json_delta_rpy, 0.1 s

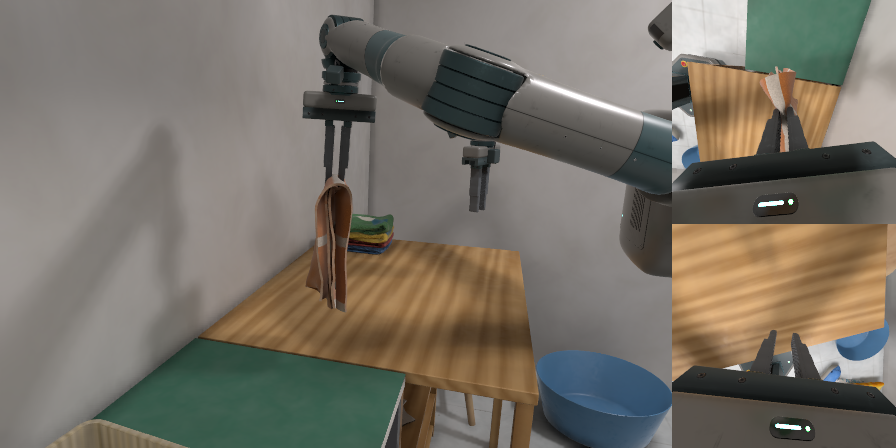R 434 -302 972, 0 0 -100, -41 -91 0, 28. L 683 213 1098, 5 0 -100, 95 30 5, 12. Base. Camera 403 1108 1254, 29 -93 -24, -95 -30 1

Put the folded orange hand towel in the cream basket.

{"left": {"position": {"x": 7.6, "y": 3.1, "z": 1.6}, "rotation": {"roll": 0.3, "pitch": -0.2, "yaw": -2.8}, "grip": 0.05}}
